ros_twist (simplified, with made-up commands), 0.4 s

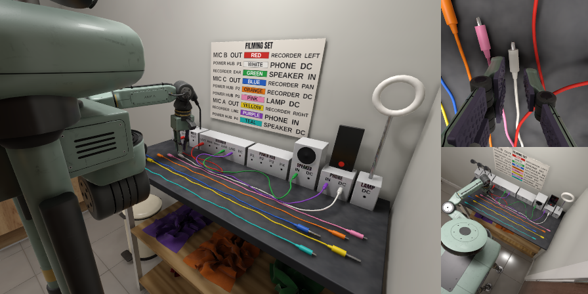R 632 254 899, 2 10 -99, 98 -18 0, 20. Base. Camera 59 -414 1252, 73 58 -37, 63 -78 3

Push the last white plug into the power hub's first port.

twist: {linear: {x: -0.003, y: -0.022, z: -0.033}, angular: {x: 0.00, y: 0.00, z: 0.15}}
gripper: {position: 0.016}
cmd_vel: {linear: {x: 0.000, y: 0.000}, angular: {z: 0.000}}
